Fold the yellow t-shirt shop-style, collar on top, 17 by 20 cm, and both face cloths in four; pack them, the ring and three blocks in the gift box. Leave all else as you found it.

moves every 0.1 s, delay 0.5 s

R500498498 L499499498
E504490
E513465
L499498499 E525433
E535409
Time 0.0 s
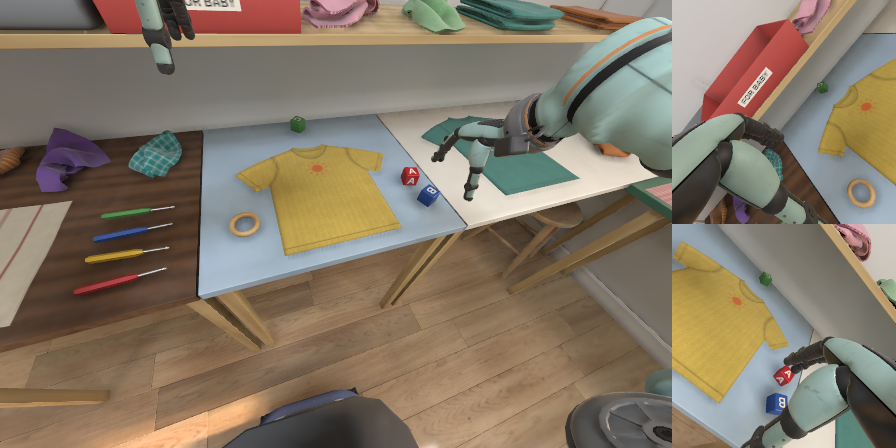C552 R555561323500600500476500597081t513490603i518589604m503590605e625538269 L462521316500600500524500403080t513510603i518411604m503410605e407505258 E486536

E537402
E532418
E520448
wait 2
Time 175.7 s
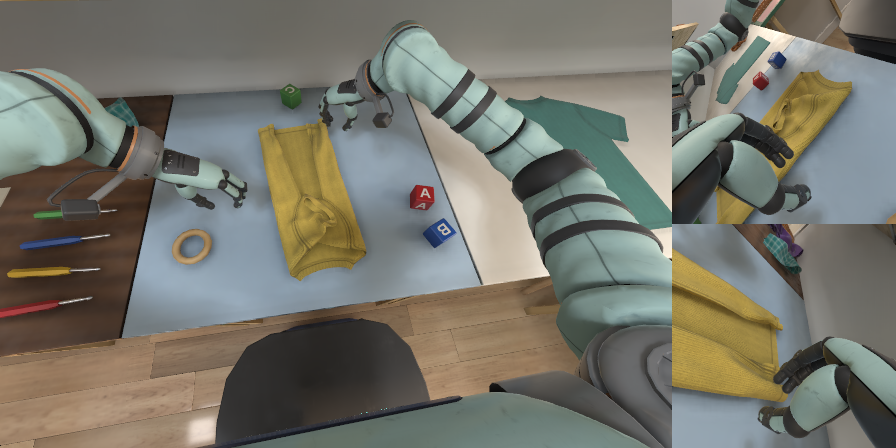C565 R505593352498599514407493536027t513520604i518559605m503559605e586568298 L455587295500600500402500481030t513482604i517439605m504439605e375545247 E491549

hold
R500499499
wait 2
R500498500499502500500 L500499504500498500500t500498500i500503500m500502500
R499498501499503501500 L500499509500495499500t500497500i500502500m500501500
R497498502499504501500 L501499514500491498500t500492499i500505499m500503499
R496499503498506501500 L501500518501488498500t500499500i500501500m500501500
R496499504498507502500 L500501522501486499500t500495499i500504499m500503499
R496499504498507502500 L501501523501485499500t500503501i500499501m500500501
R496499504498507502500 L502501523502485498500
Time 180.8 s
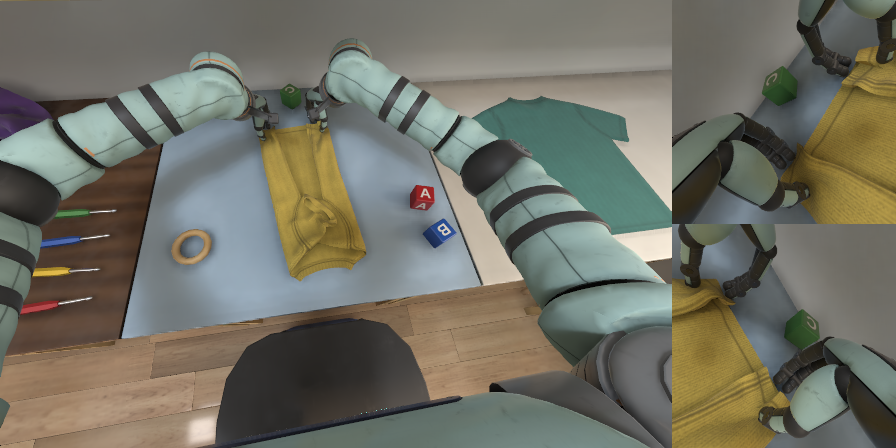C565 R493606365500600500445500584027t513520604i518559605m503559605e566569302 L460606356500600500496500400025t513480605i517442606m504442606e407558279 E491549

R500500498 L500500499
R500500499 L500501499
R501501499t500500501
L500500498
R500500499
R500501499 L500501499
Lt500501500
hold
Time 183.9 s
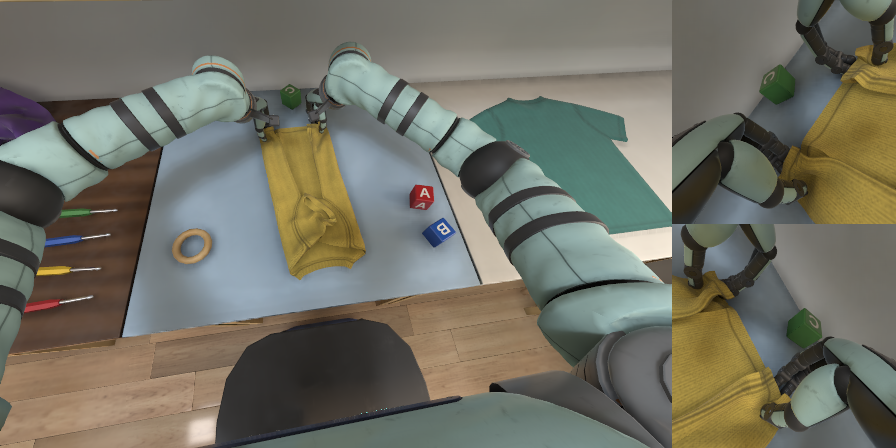C565 R493607365500600500445500583014t512524605i518551605m503551605e565570303 L460607357500600500496500400011t512476605i517453606m504451606e407559279 E491549

Ri500493498m500494500 L500501500t501486496i499506498m500504498
Rm500494500 Lt502480494i499509496m500505497
Rt501506499i499496499m501498499 Lt502478492i499510495
Rt501514497i498493497m501496497
Rt502520494i498489495m501494496 Lt502479493m501506497
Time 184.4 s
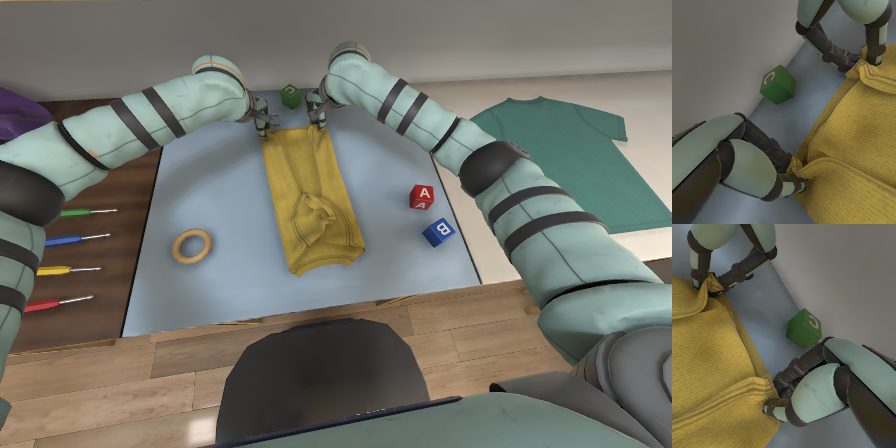C565 R493607365500600500445500583004t512528605i518544606m503544605e565570302 L460607357500600500496500400002t512473605i518460605m503458606e407559279 E491549

Rt502520493 Li500513495
L499502500
hold
hold
R501502500
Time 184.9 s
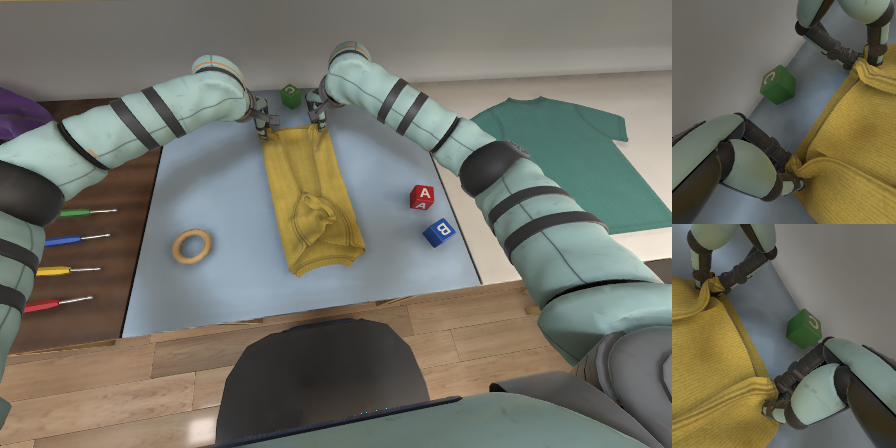C565 R493606365500600500445500583001t512527605i517541605m503542606e565570302 L461607357500600500496500400000t511471605i515459605m503458605e407559279 E491549

hold
hold
R501503500 L500501499
hold
R501502500 L500502500
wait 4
R501499499 L500499499501500500500
R501496498502499500500 L500496498502500500500
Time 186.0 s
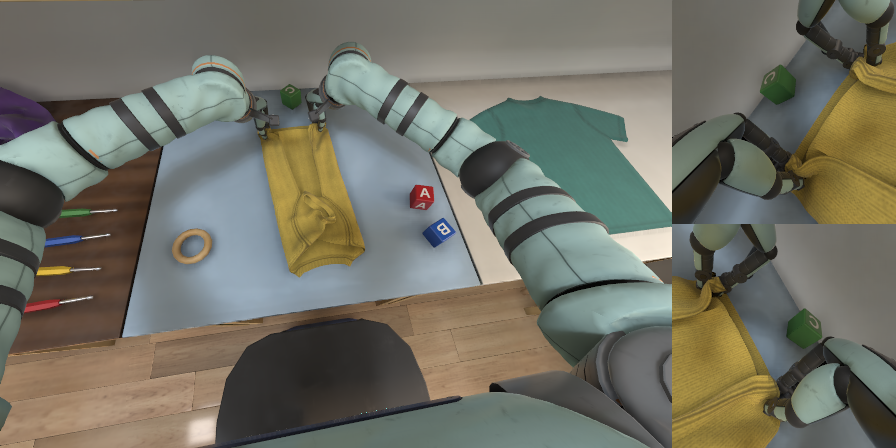C565 R493607365500600500445500583001t512528605i516542605m503542606e565570302 L460607357500600500496500400000t512470605i517458605m503457606e407559279 E491549

R501491496503499500500 L501491496503500501500
R502487494504500501500 L502486494504500501500
R503484492505500501500 L503484492505500501500
R503484490505500501500 L503484490505500501500
R503485489505500501500 L503485489505500501500
R503487488505500501500 L503487489505500501500
R504488488505500500500 L503488488505500501500
R504488487505500500500 L504488487505501501500
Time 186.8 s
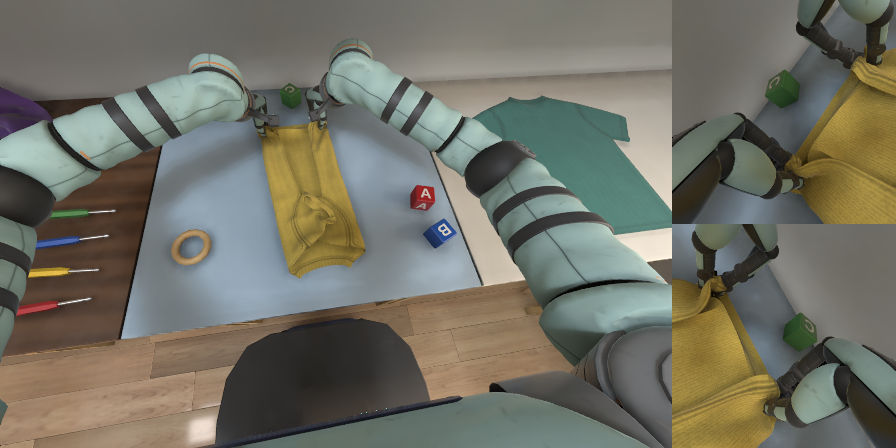C566 R493603363499600505444496583001t512528605i516542605m503542606e569569301 L461603355499600505496505400000t512469605i517458605m503458606e405557277 E491549

R504488487504500501500 L504489486504500500500
R504490486503500501500 L504489486503500500500
R504491486503500500500 L504490486503500501500
R504490486503500500500 L504491486503500501500
R504490485503500501500 L504491485503500500500
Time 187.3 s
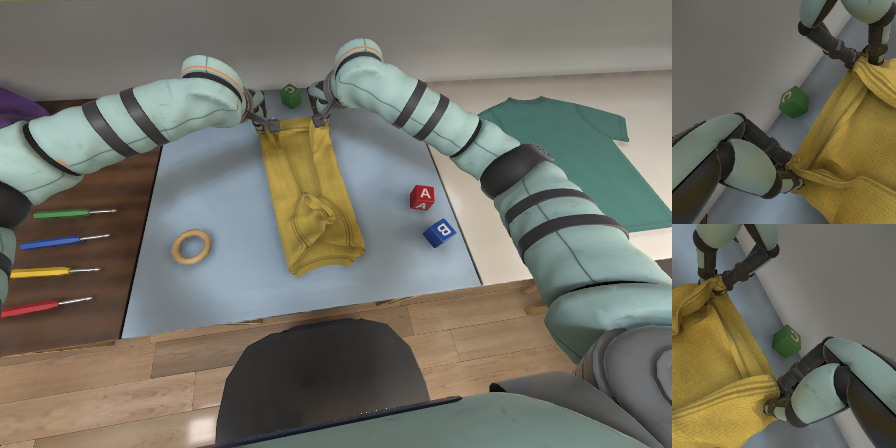C565 R495596358498599515444486582001t512528605i516542605m503542606e576569300 L462596349497599515496515401000t512469605i517458605m503458605e401556275 E491549

R504491485503500501500 L504491485503500500500
R504492485503500500500 L505492485503500501500m501506497
R504492485503500500500 L505492484502500501500
R504493485502500500500 L505493485502500500500e499496500
R504494486502500500500 L504494486503500500500
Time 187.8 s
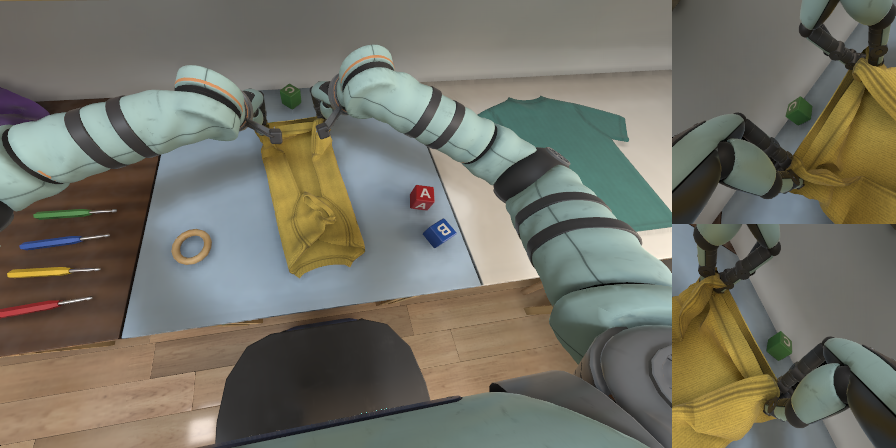C565 R497590351497598522445480581001t512528605i516542605m503542606e581570299 L465590342497597522496522403000t512469605i517458605m503458605e398555274 E491549

R503496488 L503495488
R502497491501500500500 L502496491501500501500
hold
R501498498 L501499498
hold
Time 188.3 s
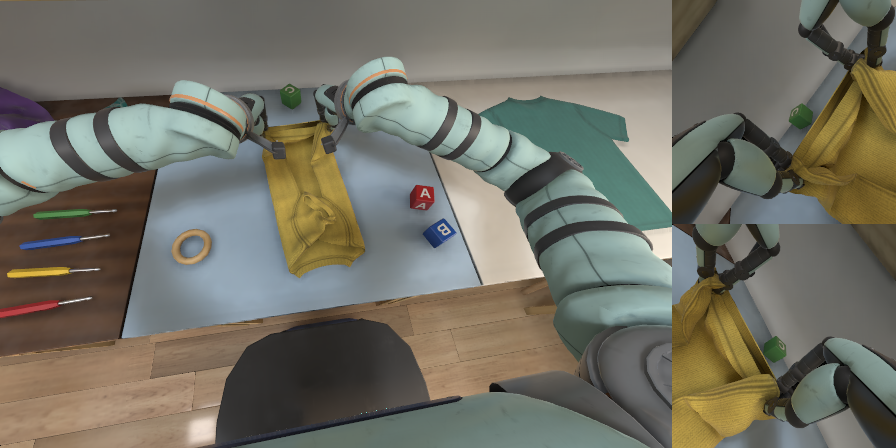C565 R499587343496596527445475580001t512529605i516542605m503542606e585570297 L467587335496596527496527404000t512469605i517458605m504458606e397554273 E491549

hold
hold
hold
hold
L499498499
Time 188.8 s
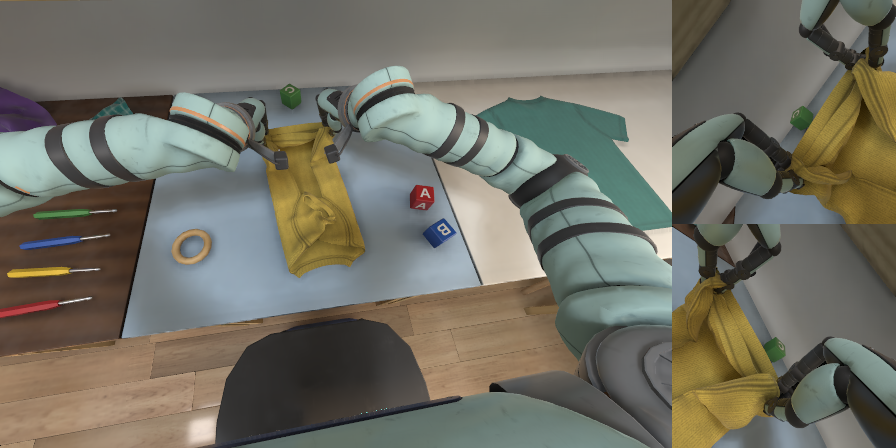C565 R500586340496596529445474579001t512529605i516542605m503542606e586570297 L468586332495596529495529404000t512469605i517458605m504458606e397554273 E491549

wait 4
B496499500
B486498500
B472496500
B459494500
L502495494 B449493500
R501497497 B444492500
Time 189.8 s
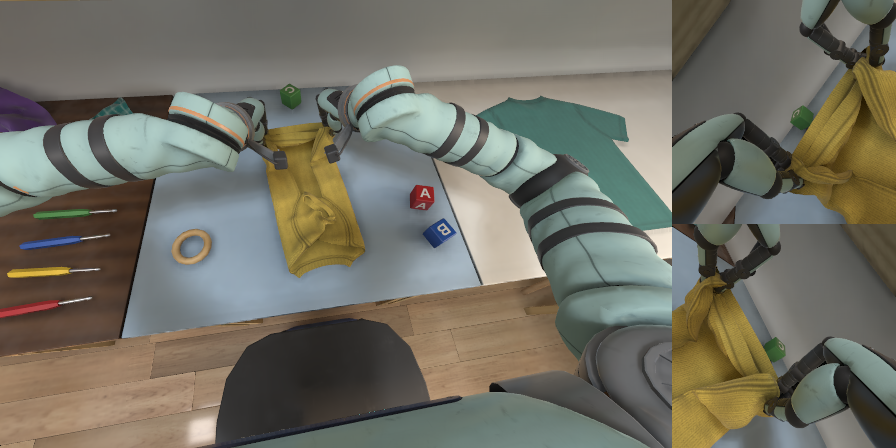C565 R500586340496596529445474579001t512529605i516542605m503542606e586570297 L467586332495596529495529404000t512469605i517458605m504458606e397554273 E491549

B443492500
B447492500
B454493500
B465495500
B479497500
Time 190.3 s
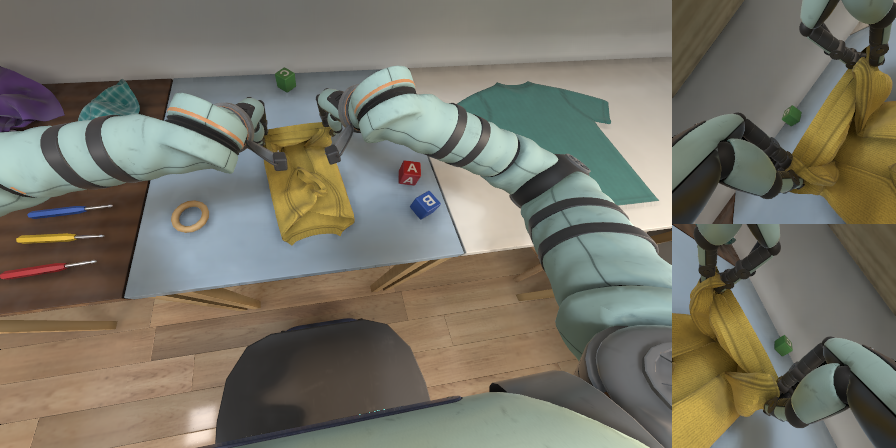C565 R500586340496596529445474579001t512529605i516542605m503542606e586570297 L467586332495595529495529404000t512469605i517458605m504458606e397554273 E491549

hold
hold
hold
hold
hold
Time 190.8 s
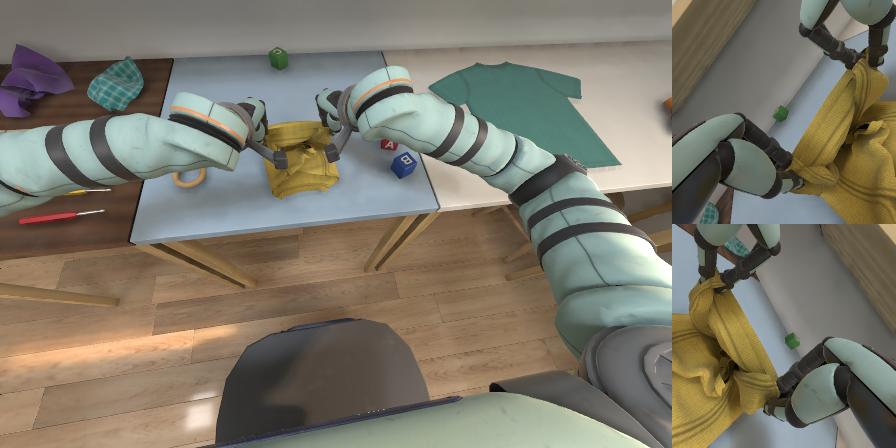C565 R500586342496596529445473579001t512529605i516542605m503542606e585571299 L467586333495595529495529404000t512469605i517458605m504458606e397554275 E491549

hold
hold
hold
hold
hold
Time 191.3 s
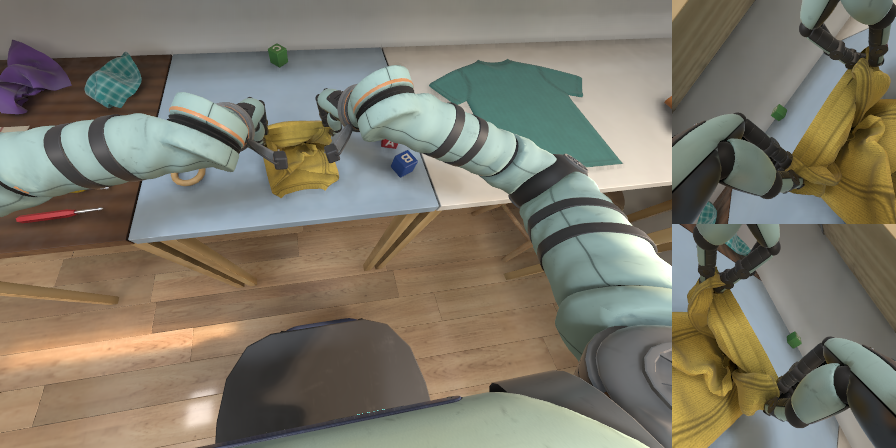C565 R500586340496596529445474579001t512529605i516542605m503542606e586570297 L467586332495596529495529404000t512469605i517458605m504458606e397554273 E491549

hold
R501499497501500500500 L501499497501500500500
R501502496 L501502495
R501504494502500500500 L501505493502500500500
R501506492503500501500 L502506491502500500500
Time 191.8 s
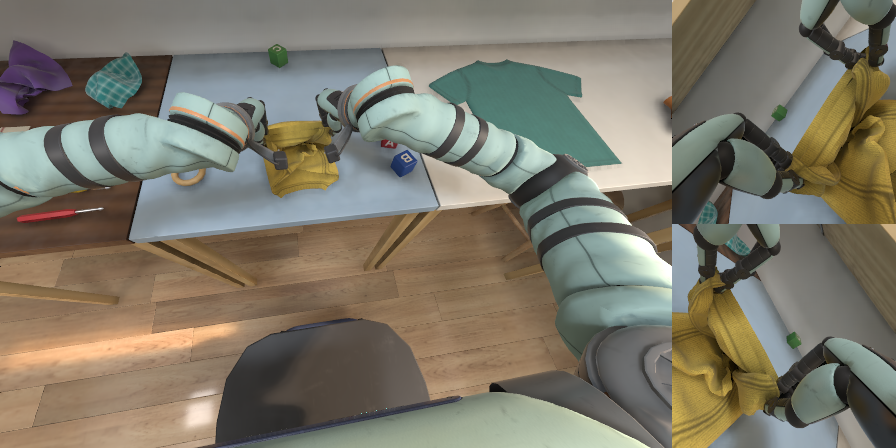C565 R500586340496596529445474579001t512529605i516542605m503542606e586570297 L467586332495596529495529404000t512469605i517458605m504458606e397554273 E491549

R501508491503500501500 L502507490502500500500
R501509492503500501500 L502509491503500500500
R501510492503500500500 L502510491503500501500
R501509493502500500500 L502510492503500501500
R501509493502500501500 L502510493502500500500
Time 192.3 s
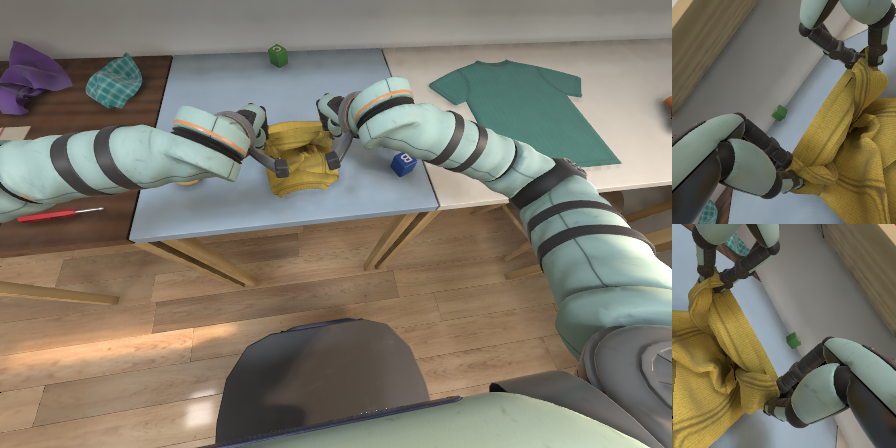C565 R500588338495595531445471578001t512529605i516542605m503542606e587572295 L468588330495595531495531405000t512469605i517458605m504458606e397556272 E491549

R501510493502500501500 L502510493502500500500
R501511494502500500500 L502510493502500500500
R501511495502500500500 L502510494502500500500
R501510496502500500500 L501511495502500500500
R501510496502500500500 L501510495502500500500e501505498
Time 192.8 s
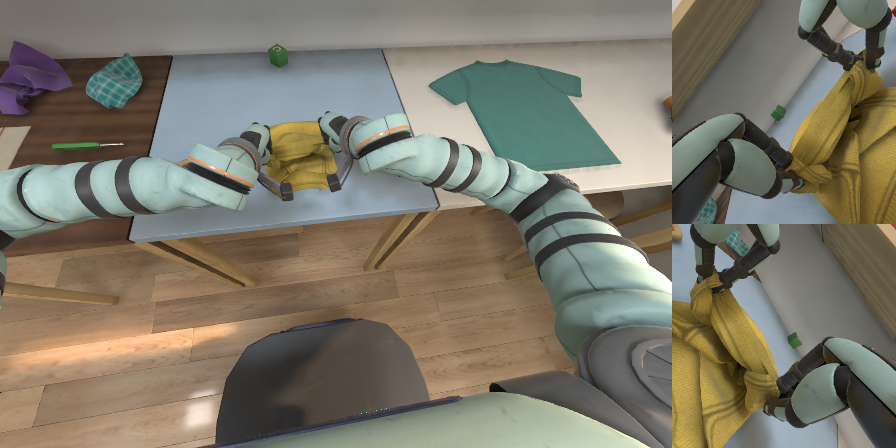C565 R501594335494593536445467577001t512529604i516542605m503542606e589578292 L469594326494593536495536407000t512469605i517458605m504458606e397562271 E491549

R501508497 L501508496
R501505498 L501505497501500501500
hold
R500499499 L500499499500500500500
hold
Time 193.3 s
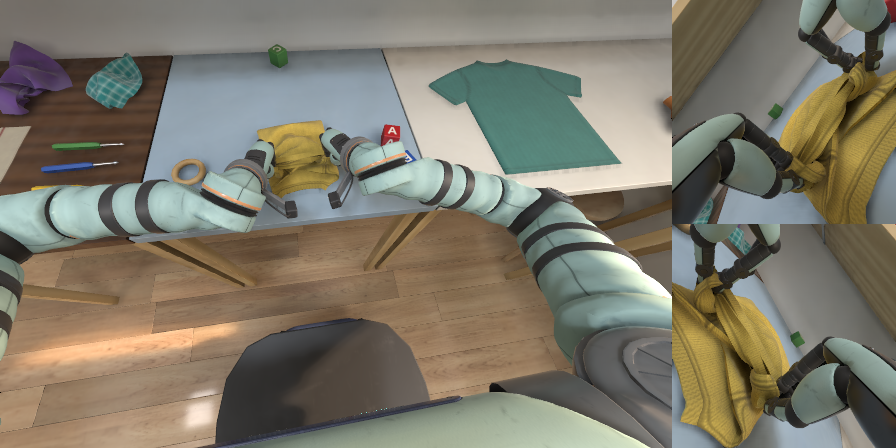C565 R501600333494592539445464576001t512529604i516542605m503542606e590582289 L469600324494592539495539408000t512469605i517458605m504458606e397566270 E491549

hold
R500498498501500500500
R500499497 L501499498
R501499496 L501499496
R502498495 L501498494
R502498494 L501498494
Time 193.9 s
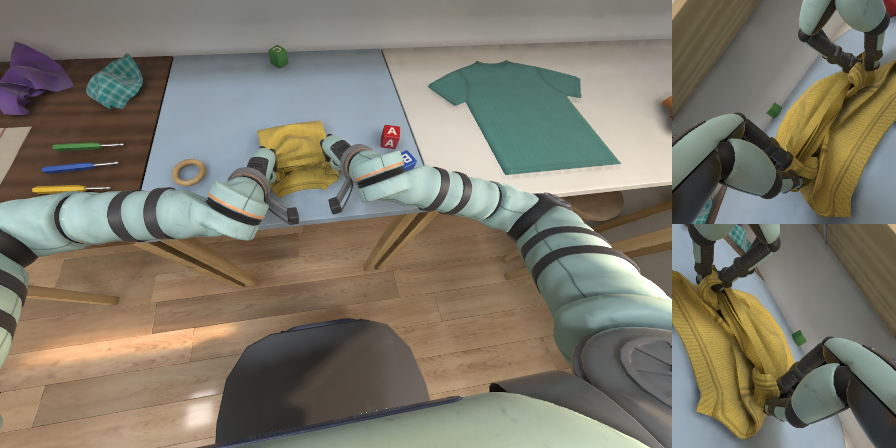C565 R502603333494592540445464576001t512529604i516542605m503542606e590583288 L470602323494591540495540408000t512469605i517458605m504458606e397568269 E491549

R501498493 L502499494
R501498494 L502499494
R501498494 L501498495
R501499495 L501498496
R501499497 L501498497
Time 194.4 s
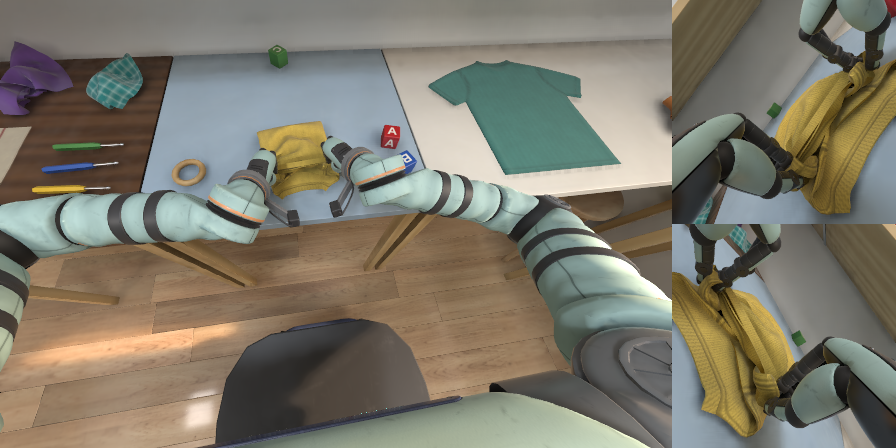C565 R502602331494591540445463575001t512529604i516542605m503542606e591584287 L470602322494591540495540408000t512469605i517458605m504458606e398568269 E491549

hold
R500498499 L500499498
hold
L500498499
Rt503518494
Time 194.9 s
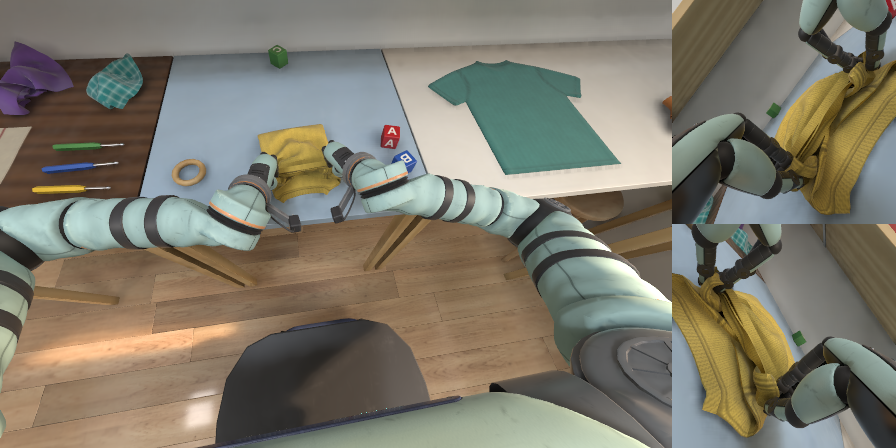C565 R503603329494591540445463575001t512529604i516542605m503542606e591585286 L471602319494591540495540408000t512469605i517458605m504458606e398570269 E491549

Rt502512496i501493497m501499498 Lt502488495i500507497m500500498
Rt501500499i502507500m500509499 Lt501501498i501493500m500491499
Rt501492500i502514501m500514500 Lt500510500i500486501m500485500
Rt501490500i501516500m500512499 Lt500512500i500484500m500486500
Rt500490501i501513500m500511500 Li500486499m500490500
Rt500496500i500506499m500506500 Lt500505500i500494499m500496500
Rm500503500
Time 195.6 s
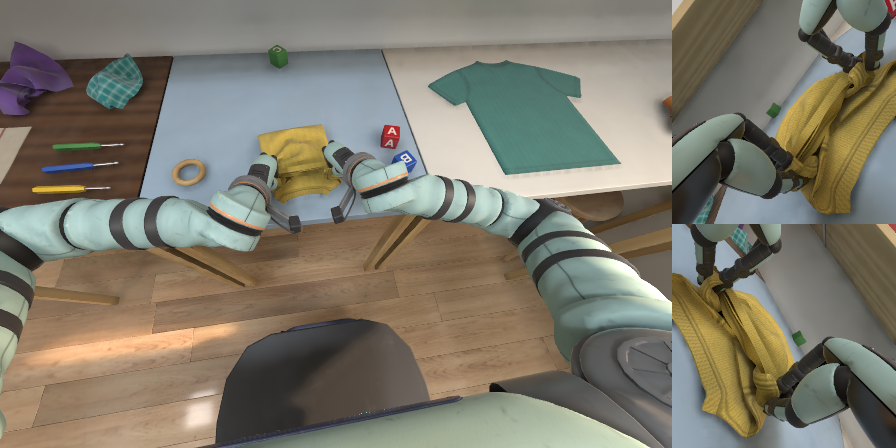C565 R503602329494591540445463575001t512529604i516543606m503543606e591585286 L471602319494591540495540408000t513469605i518458606m504457605e398570269 E491549

hold
hold
hold
Ri500499500
hold
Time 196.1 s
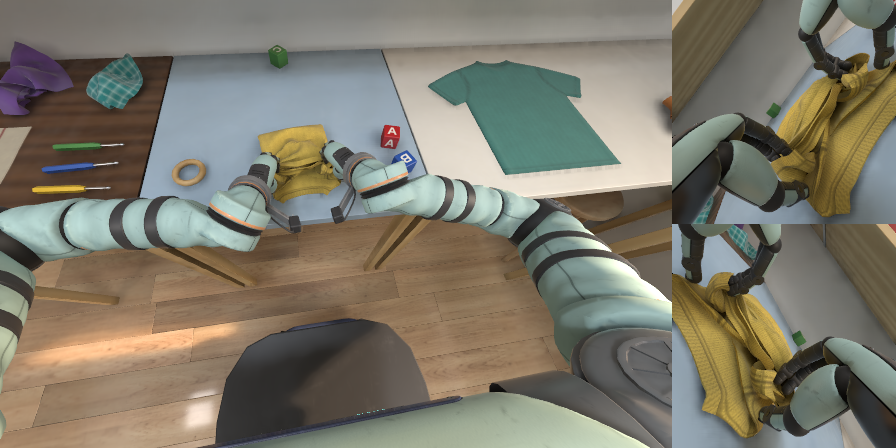C565 R503602329494591540445463575026t513520604i518559605m503559605e591585286 L471602319494591540495540408026t513480605i518441605m504442605e398570269 E491549

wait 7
R500498499499500500500 L500498499499500500500
R500498498497500500500 L500498499497500499500
R501497498495500500500 L501498498495500499500
R501497498494500499500 L501498497494500499500
R501497498493500499500 L501497497493500499500
R501497496492500499500 L501497497492500499500
R501497496491500498500e498491507 L501498496491500499500e500491504
R501498495491500499500e498491507 L502498495491500498500e500491504
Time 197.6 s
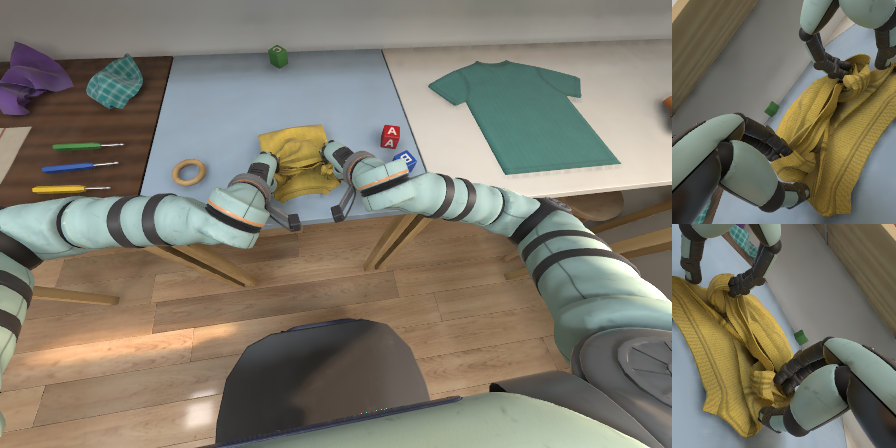C565 R503602328494593536445466577026t513520604i518558605m503559605e591584287 L471602319495593536495536407026t513480605i518441605m504442605e398569269 E491549

R502499494492500499500 L502498494492500498500
R502498493492500499500 L502498493492500499500
R502498492491500498500 L503498492492500499500
R502499492492500498500 L503499491492500499500
R503498491493500499500 L503498490492500499500
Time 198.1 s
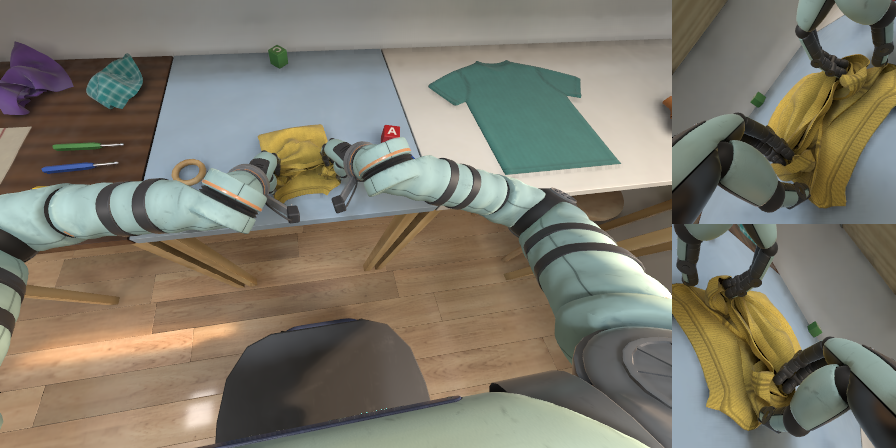C565 R503602326496598522445480581026t513520604i518558605m503559605e590580290 L472602317497598521496521402026t513480605i518441605m504442605e398566271 E491549

R503497489494500499500 L503497489494500499500
R503496490495500499500 L503495491495500499500
R502495492495500499500 L502495493495500499500
R501493496 L501494496
R500492498 L500493498
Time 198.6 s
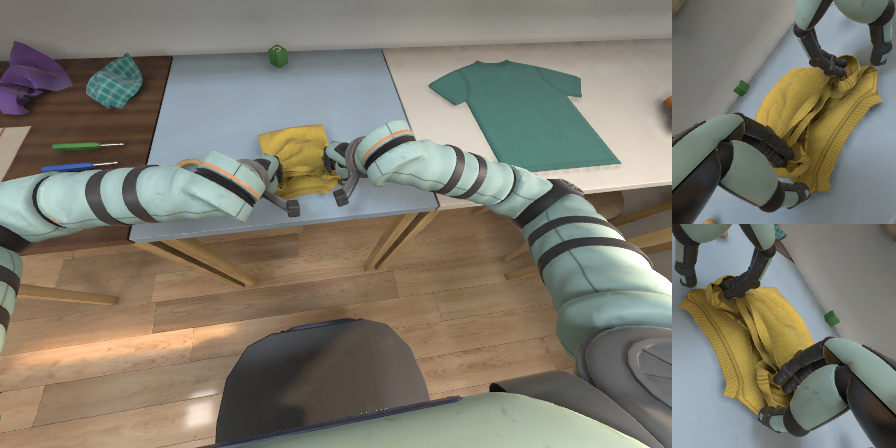C565 R505602322499600508444492583026t513520604i518558605m503559605e590578291 L473602313499600508496508400026t513480605i518441605m504442605e399564272 E491549

R500491499 L500491499
R500490500 L500490500
R500489501 L500489500
R499487501 L499487501
R499486502 L499486502
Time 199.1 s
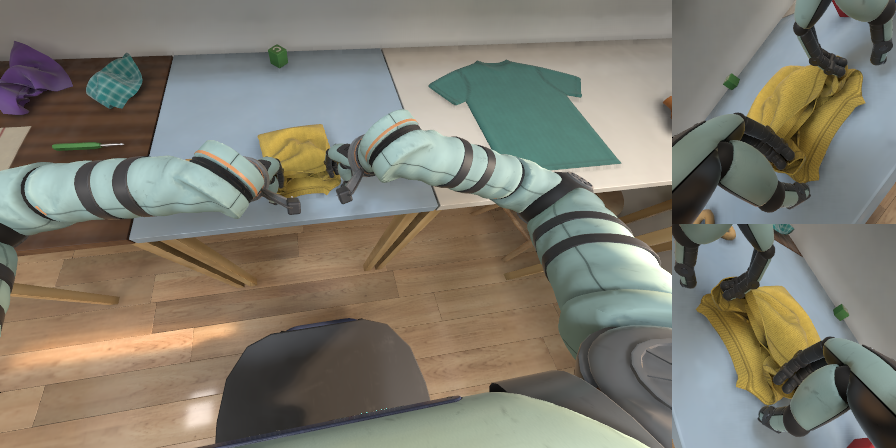C565 R506600319500600500444500583026t513520604i518558605m503559605e591574293 L474600309501600500496500400026t513480605i518441605m504442605e399561273 E491549

R499487502 L499487502
R499489501 L499489502
R499491501 L500491501
L500495500
hold
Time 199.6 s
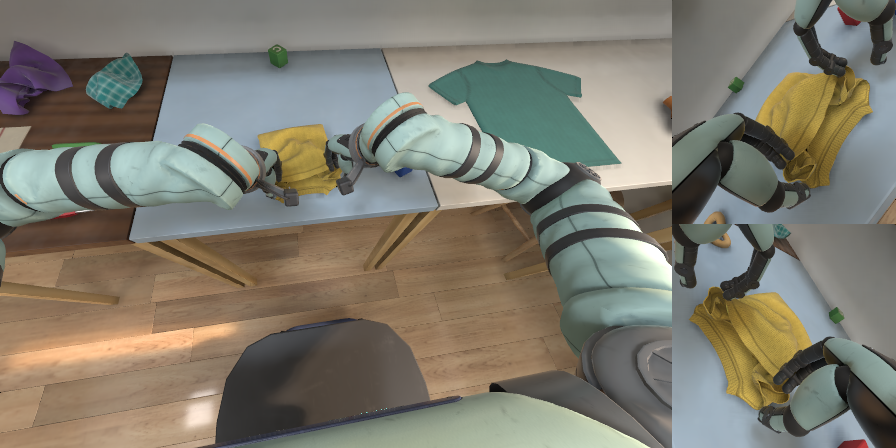C565 R506594320500600500445500583026t513520604i518558605m503559605e590570295 L474594310501600500496500400026t513480605i518441605m504442605e399556274 E491549

hold
hold
R499497504 L499497503
R497496509500499500500 L497496509500499500500
R495496515500498500500 L496496515500497500500
